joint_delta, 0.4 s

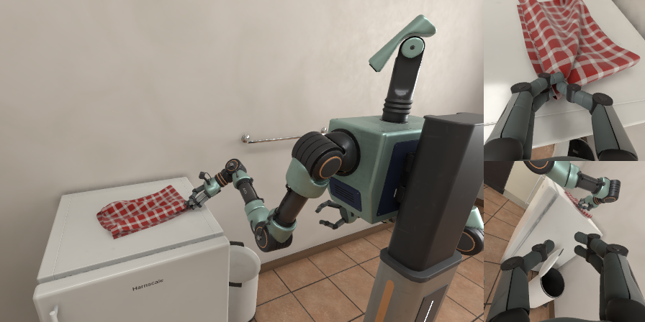R joints -39 5 122 90 -68 -50, 277 -33 845, 32 94 -12, 70 -15 70, 30, tips 0 -24 145, 12 23 147, -12 23 146. L joints 15 6 101 -46 -94 160, 529 448 879, 22 78 -59, 97 -18 12, 0, tips 0 -3 137, 12 -9 145, -12 -12 146. Torso joints 659. Camera -395 687 1419, 83 -43 -35, -44 -90 4

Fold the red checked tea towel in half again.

R500500500500500500501t500500500i500501499m500500500 L498498499495504500500t500488492i500508497m500511496
